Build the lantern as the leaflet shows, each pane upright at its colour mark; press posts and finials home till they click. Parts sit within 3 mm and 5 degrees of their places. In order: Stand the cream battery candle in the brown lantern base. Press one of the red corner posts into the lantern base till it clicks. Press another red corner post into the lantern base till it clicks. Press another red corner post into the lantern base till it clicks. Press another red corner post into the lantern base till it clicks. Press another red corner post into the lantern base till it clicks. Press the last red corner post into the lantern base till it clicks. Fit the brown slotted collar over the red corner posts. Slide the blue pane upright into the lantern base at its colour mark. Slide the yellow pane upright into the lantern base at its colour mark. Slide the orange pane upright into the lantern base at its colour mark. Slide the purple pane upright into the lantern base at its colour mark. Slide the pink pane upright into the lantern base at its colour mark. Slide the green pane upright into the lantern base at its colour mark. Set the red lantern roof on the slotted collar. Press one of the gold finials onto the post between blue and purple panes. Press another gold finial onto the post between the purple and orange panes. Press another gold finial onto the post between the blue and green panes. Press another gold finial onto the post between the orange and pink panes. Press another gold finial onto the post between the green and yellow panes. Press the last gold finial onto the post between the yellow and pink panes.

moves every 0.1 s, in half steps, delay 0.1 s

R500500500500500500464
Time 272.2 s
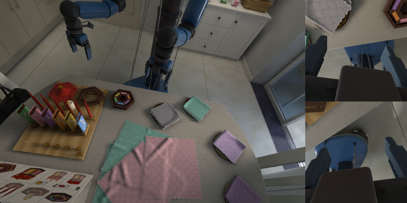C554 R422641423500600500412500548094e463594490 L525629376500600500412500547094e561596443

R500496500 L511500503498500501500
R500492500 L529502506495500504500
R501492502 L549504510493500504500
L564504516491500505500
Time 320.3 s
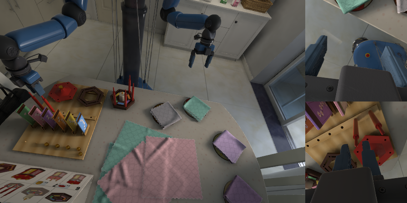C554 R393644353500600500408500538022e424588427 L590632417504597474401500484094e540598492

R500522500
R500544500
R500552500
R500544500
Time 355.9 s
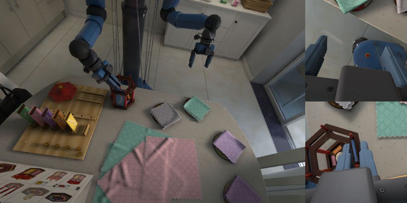C554 R478640368563576484477498403022e441598458 L590632417504597474401500484094e540598492

R463496470497534497500
R459498469497534497500
R459502469497534497500
R459502469497536499500
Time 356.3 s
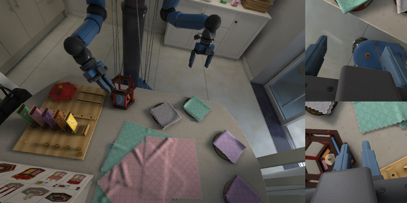C554 R470640362560574469456497410022e441599460 L590632417504597474401500484094e540598492

R459502469497536499500
R459502469495536497500
R459502469497536497500
R459502469497536499500
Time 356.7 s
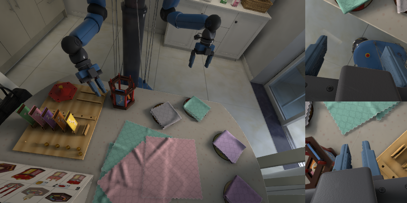C554 R460641354549572450430497428022e441599463 L590632417504597474401500484094e540598492

R457502470497536499500
R457502472497534497500
R457502472495534497500
R457502472497536499500
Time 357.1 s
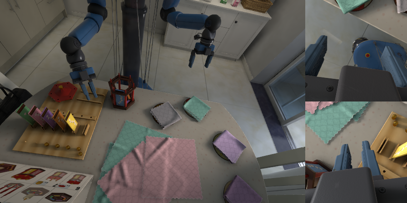C554 R450641347535569437414497449022e441599464 L590632417504597474401500484094e540598492

R457502472497536499500
R455500470497536499500
R456500472497536499500
R456502472497534499500
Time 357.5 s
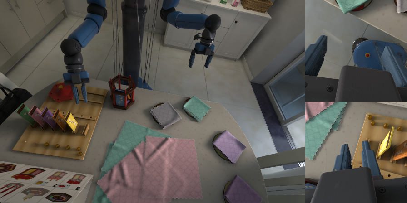C554 R442641341519568429404498472022e441599463 L590632417504597474401500484094e540598492

R456506474497534497500
R456506474495536497500
R459508475497534499500
R467512481497526499500
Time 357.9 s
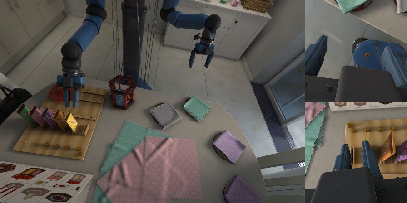C554 R431643335499566425400500501022e440598458 L590632417504597474401500484094e540598492

R477514488497518499500
R490510495
hold
hold
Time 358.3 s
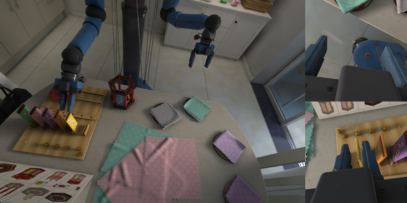C554 R428645333493565424400500509022e440598456 L590632417504597474401500484094e540598492

R497512490502502499500
R495522477
R497524471
R497522476
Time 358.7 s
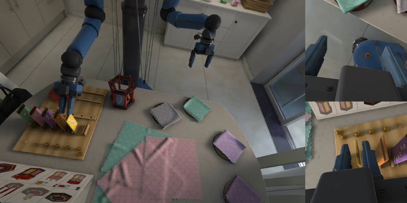C554 R427649329493566425401501510022e440598451 L590632417504597474401500484094e540598493

R498512486
R499502496
hold
R501498502500500500478
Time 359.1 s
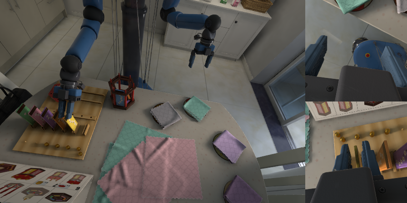C554 R427651327493566425401501510022e439597449 L590632417504597474401500484094e540598492

hold
hold
hold
hold
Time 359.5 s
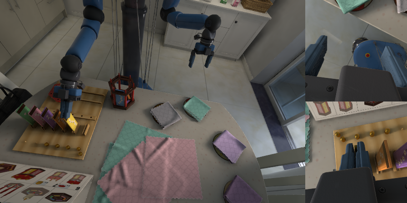C554 R427651327493566425401501510005e439597449 L590632417504597474401500484094e540598493

hold
hold
hold
R498476501
R498454501
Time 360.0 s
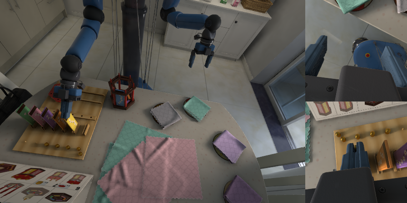C554 R427649327493566425401501510004e439597450 L590632417504597474401500484094e540598493

R501450504
R507454510499504503500
R522450531501508502500
R538446553500512500500
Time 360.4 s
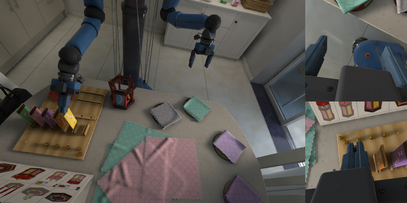C554 R429638330490566426401500513004e440598454 L590632417504597474401500484094e540598492

R546446567500518500500
R551446574500520500500
R551446576500520500500
R553448575500520500500
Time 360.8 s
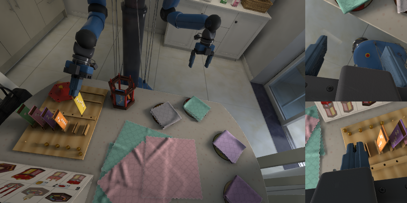C554 R440626347479566428404500527004e441599467 L590632417504597474401500484094e540598492

R553448574499518498500
R551448576499518498500
R552448578500520500500
R553448575501520502500
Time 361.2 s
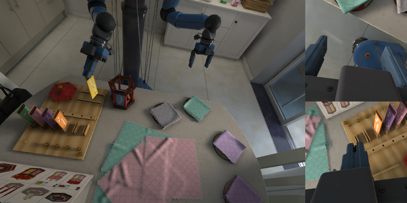C554 R451614364469566431409500541004e437598474 L590632417504597474401500484094e540598492

R553448575500520500500
R553450575502520499500
R553454574502520499500
R549462568500518500500
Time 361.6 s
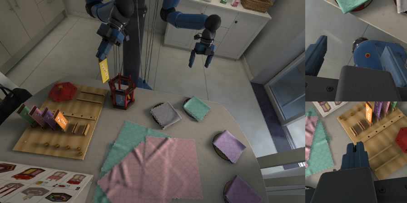C554 R463603381459566437416500554004e437599470 L590632417504597474401500484094e540598492

R538484553500514500500
R525506534502508499500
R514524519502504499500
R506534506500502500500
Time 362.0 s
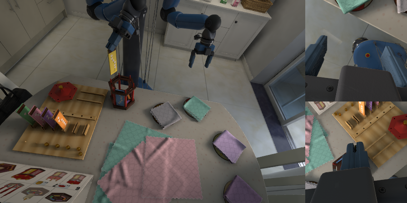C554 R468602389455566440420500560004e438599468 L590632417504597474401500484094e540598492

R501524502
hold
hold
hold
R501522502
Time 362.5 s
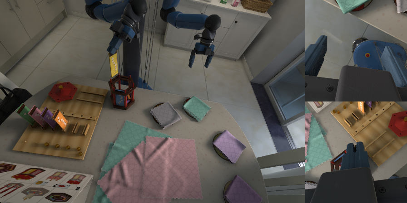C554 R469606390455566440420500560004e436599469 L590632417504597474401500484094e540598492

R499542503
R498540501
R500530500
R500524500
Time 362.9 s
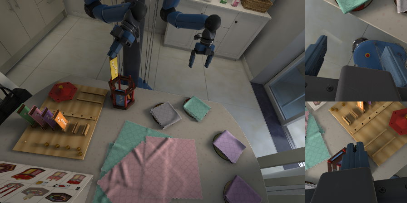C554 R469612390455566440420500560004e434598470 L590632417504597474401500484094e540598492

R501520502
R501512502
hold
hold
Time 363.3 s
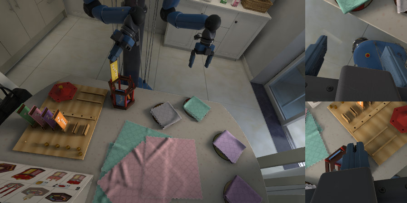C554 R469617390455566440420500560004e433598471 L590632417504597474401500484094e540598492

R500498500
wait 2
R500518500
R500540500
R500558500
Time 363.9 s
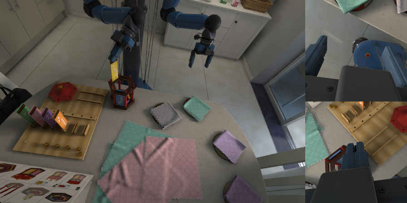C554 R469620390455566440420500560004e432598472 L590632417504597474401500484094e540598492

R500570500
R500576500
R502574499
R502566499
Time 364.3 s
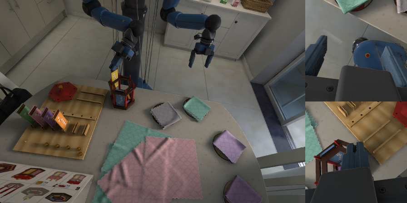C554 R469636390454566440420500561004e431598473 L590632417504597474401500484094e540598492

R500556500502500499500
R501540502
R501524502
R500518500
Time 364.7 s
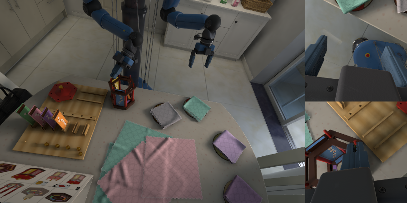C554 R469647390454566440420500561004e432598472 L590632417504597474401500484094e540598492

R500516500
R501510502
hold
hold
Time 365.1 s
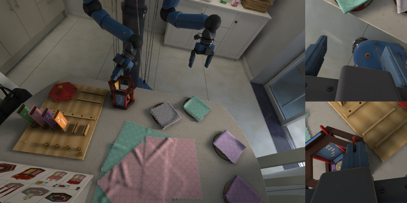C554 R469649390454566440420500561004e432598472 L590632417504597474401500484094e540598492

hold
R500500500500500500500
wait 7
R500500500500500500512
hold
hold
